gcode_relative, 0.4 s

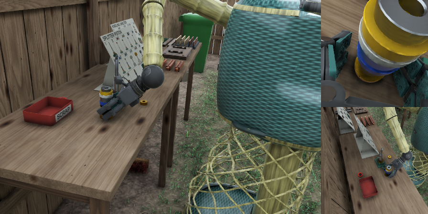R 545 357 833, 72 28 -64, 36 -93 0, 78. Base. Camera -53 1209 1304, 36 -84 -40, -91 -42 6

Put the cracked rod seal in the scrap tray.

G91 G1 X-43.5 Y-34.3 Z19.7 A0.1 B0.0 C1.0 S77.7
